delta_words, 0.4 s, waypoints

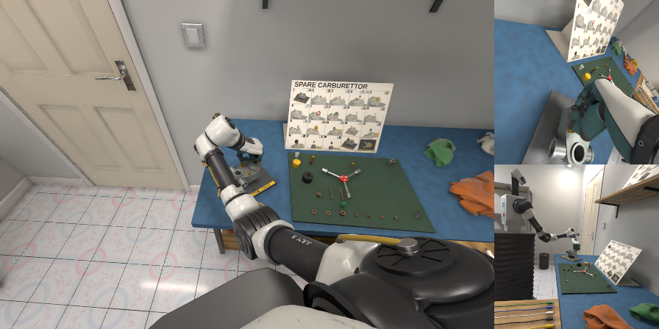R 14 595 529, -1 100 0, 91 1 42, 3, tips 17 34 105, 19 59 108, 6 43 71, -10 40 62, -22 40 57. Base. Head -26 49. Camera 694, 0 76 65, 100 0 0

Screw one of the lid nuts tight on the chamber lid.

R right 2 away 2 tipaway 1 ccw 42 close 3t500503501i499498500m500500503r500500504l501500502 B500500500 E501500
